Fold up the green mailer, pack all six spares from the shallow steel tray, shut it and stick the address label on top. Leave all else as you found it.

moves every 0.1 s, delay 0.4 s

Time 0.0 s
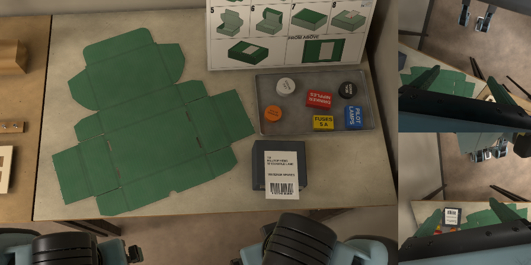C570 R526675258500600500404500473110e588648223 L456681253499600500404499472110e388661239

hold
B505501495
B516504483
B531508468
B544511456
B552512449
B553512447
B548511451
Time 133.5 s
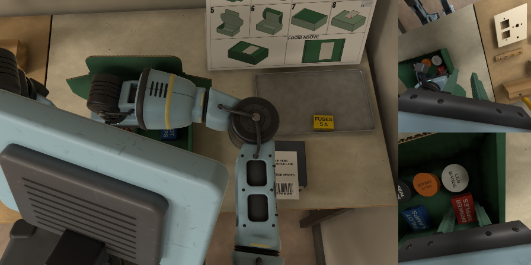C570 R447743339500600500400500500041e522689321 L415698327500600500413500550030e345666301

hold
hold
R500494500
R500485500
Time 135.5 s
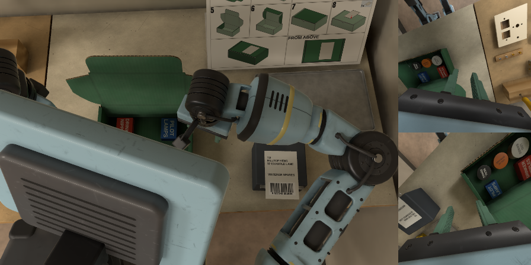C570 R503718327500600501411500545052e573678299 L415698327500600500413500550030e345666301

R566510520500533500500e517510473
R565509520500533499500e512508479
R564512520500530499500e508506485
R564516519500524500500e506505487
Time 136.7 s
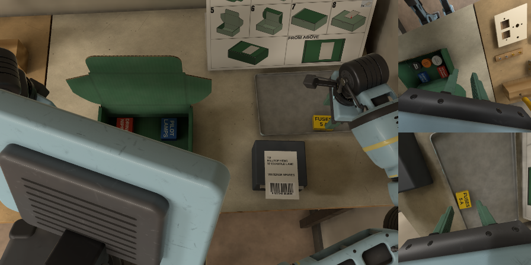C570 R576731343500600500504500600052e596688269 L415698327500600500413500550030e345665301

hold
R500517499
R500531498
R500527497
R500514499500501500500
R500505499
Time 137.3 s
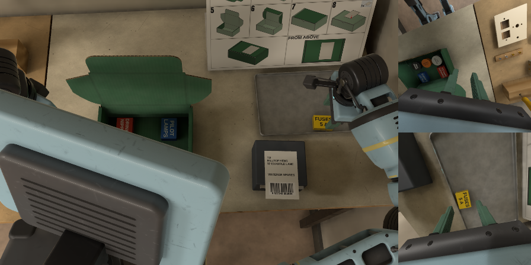C570 R576734343500600500504500600052e596689269 L415698327500600500413500550030e345665301

R500501500500500500500
R500500500
R500500500500500500478
hold
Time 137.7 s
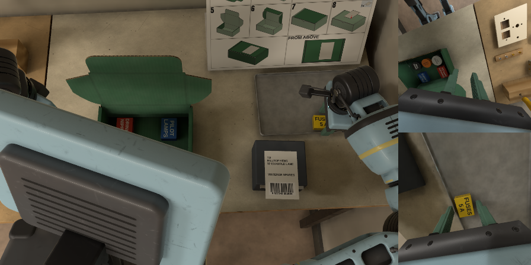C570 R576742342500600500505500600052e597691268 L415698327500600500413500550030e345665301

hold
hold
hold
R500500500500500500493
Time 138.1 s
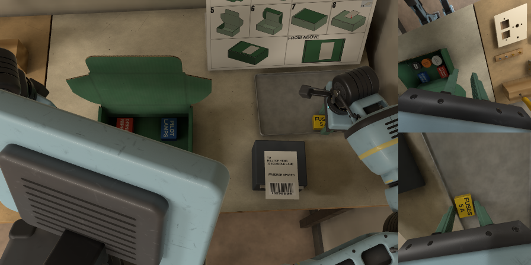C570 R576742342500600500505500600038e597691268 L415698327500600500413500550030e345665301

R500500500500500500504
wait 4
R500490500
R498477499500499500500
R487461497500498500500
R474452494500495500500
R456463490500483500500
R442482485500470499500e493490513
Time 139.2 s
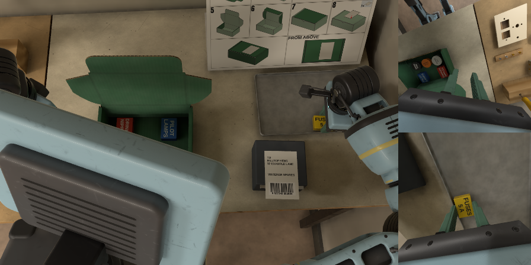C570 R576741342500600500505500600035e597691268 L415698327500600500413500550030e345665301

R437491482499465499500e491491517
R435492481499464500500e488493522
R435493481499464501500e484492526
R435492482500464501500e480489529
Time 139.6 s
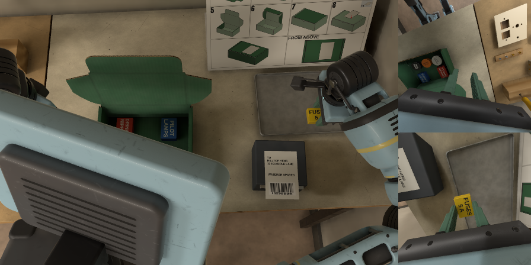C570 R565723340500600501492499600035e595687271 L415698327500600500413500550030e345665301

R435492483500464501500
R435493485500464500500
R434495494500464500500
R434496504500465501500e452491542
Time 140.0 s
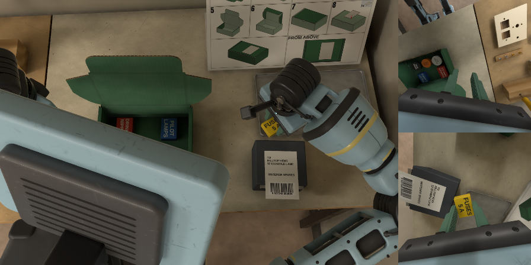C570 R536719333501600500442500581035e590683280 L415698327500600500413500550030e345665301

R434497512499468501500e447490539
R434498516500473501500
R435499517500484501500
R437502517
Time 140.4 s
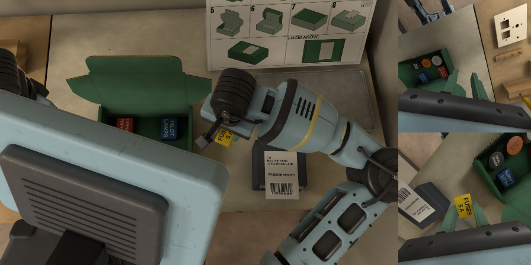C570 R508716328501600501408501539035e576679297 L415698327500600500413500550030e345665301

R448517515501500500500
R463533511
R481539507e486515506
R495538503e498517503
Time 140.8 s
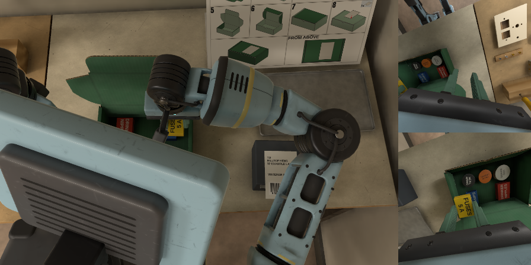C570 R479715334500600499400500501035e551676313 L415698327500600500413500550030e345665301

R501537501e503520502
R501535501e504518501
R501525501
R501515500
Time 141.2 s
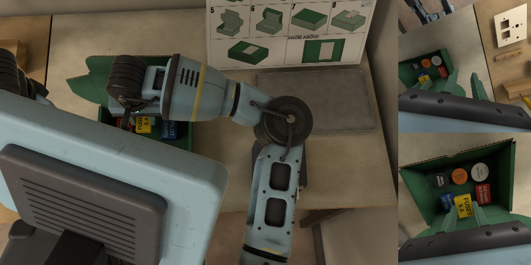C570 R461727339501600500400501500035e535680319 L415698327500600500413500550030e345665301

R500506500
hold
hold
R500500500
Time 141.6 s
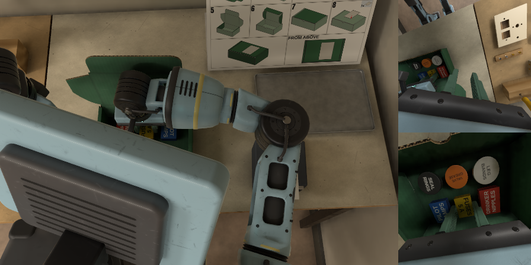C570 R462741339500600500400500500035e536688319 L415698327500600500413500550030e345665301

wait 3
R500500500500500500514
R500500500500500500509
hold
R500493500
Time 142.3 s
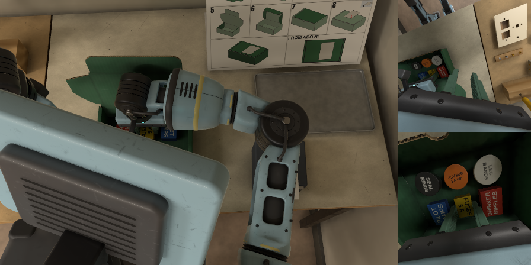C570 R462742339500600500400500500035e536688319 L415698327500600500413500550030e345665301

R500483500
R500469500
R501458499
R506456496
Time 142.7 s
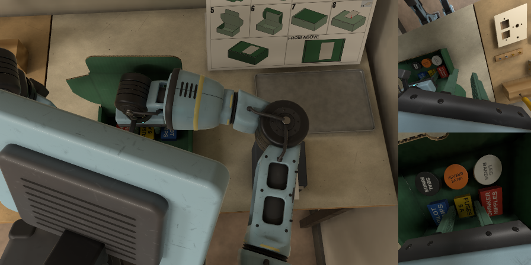C570 R462742339500600500400500500044e536688319 L415698327500600500413500550030e345665301

R513462492500500500496
R524471492500506500500
R533481493499515500500
R539488493499525500500e536492486
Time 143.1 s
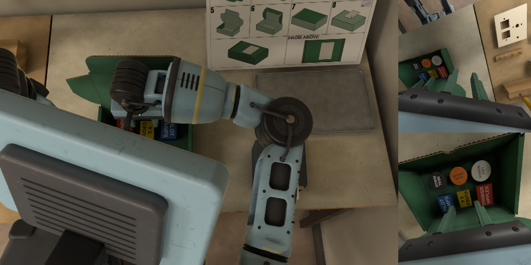C570 R462727339500600500400500501044e536682319 L415698327500600500413500550030e345665301

R541492494500532500500e538492483
R541493494499536500500e536495482
R541493495499537499500e536496480
R541494495499537499500e532495479
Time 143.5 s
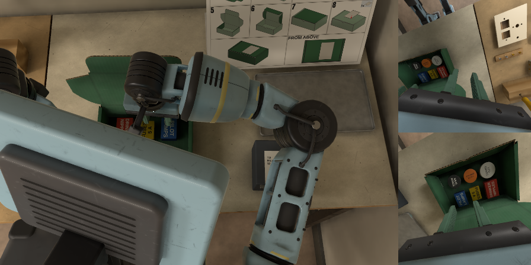C570 R474716335500600500401500516040e545676315 L415698327500600500413500550030e345665301

R540494495499536500500
R531495495500524500500
R519497497500509499500
R509498499
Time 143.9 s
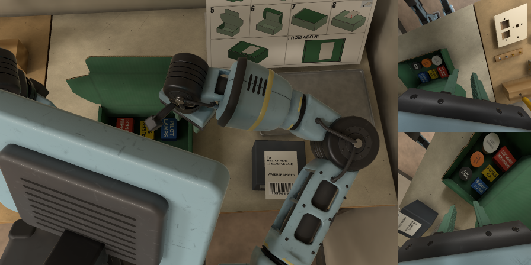C570 R492712332500600500424500565040e561673307 L415698327500600500413500550030e345665301

hold
hold
hold
B493500500
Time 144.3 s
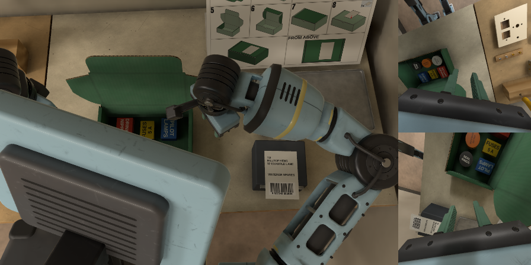C570 R504711330500600500447500585040e572673299 L415698327500600500413500550030e345665301

B478501499
B463502499
B454503499
B456503499
B466502499
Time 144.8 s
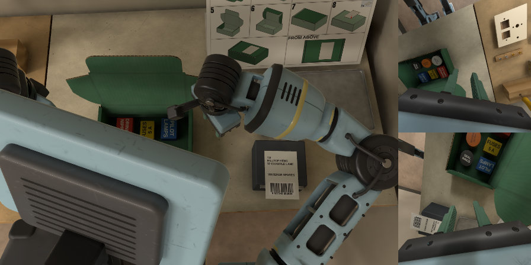C570 R504711330500600500446501584040e572673298 L415698326500600500413500550030e345665300

B483501499
hold
hold
hold
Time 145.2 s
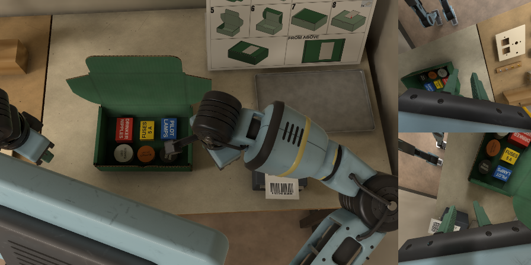C570 R503710311500600500447500585040e571673280 L414697307500600500414500550030e344665282

hold
hold
hold
hold
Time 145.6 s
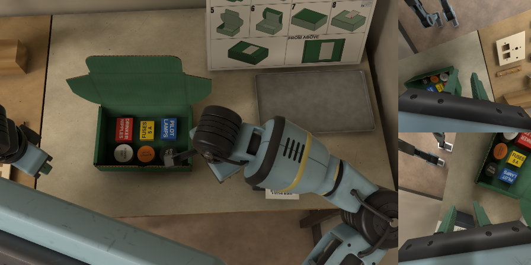C570 R503711308500600500447500585040e571673275 L414698304500600500414500551030e344665278

R500493522499508503500 L502499515499481498500
R500485543497516507500 L503498530497461496510
R500483552496519508500 L504498537496454495500e510495505
R500484551495519508500 L504498536496454495500
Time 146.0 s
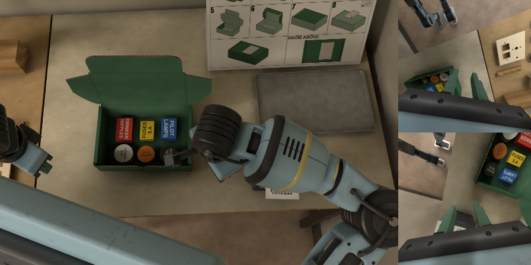C570 R503711307500600500447500585040e571673275 L414698304500600500414500551030e344665278

R500483550495519507500 L504497535495455496500
R500483549495518507500 L504498534494456496500
R499486546495517506500e469489514 L503499531494460497500e514496506
R499488541495515505500e467485510 L503499528495464497500
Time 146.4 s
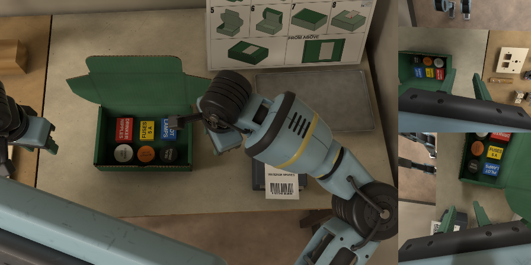C570 R503706322492600497464500593040e567673279 L415697314505600497400505506040e347664280

R500488534497512504500e467489511 L503497528494464497500
R500492523e474495509 L503497531492460498500
R500496513e484496504 L504499534491457498500
L505498535490456498500
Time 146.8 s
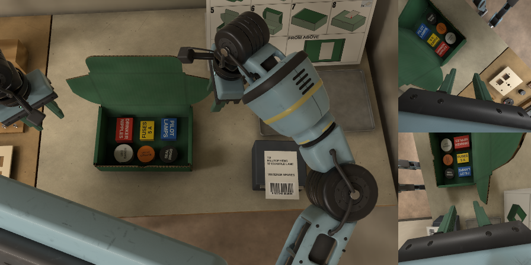C570 R504699343480598492490506599040e554670286 L417696329513599494418507443040e353663283

R500499501 L504498531491463498500
L502499521495480499500
L501500512
R500500500
